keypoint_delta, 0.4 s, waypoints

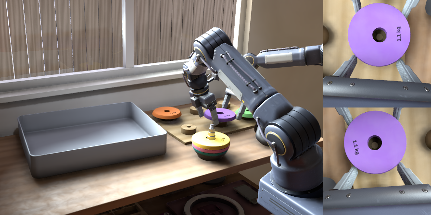R 298 577 1539, -31 93 -18, -49 1 87, 90. L 198 577 1483, 31 94 17, 50 0 -87, 89. Base. Camera 629, 1 34 94, 100 -2 0

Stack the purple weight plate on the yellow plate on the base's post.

R479430434494498502498497494 L489430440502498506508498499 B500500500
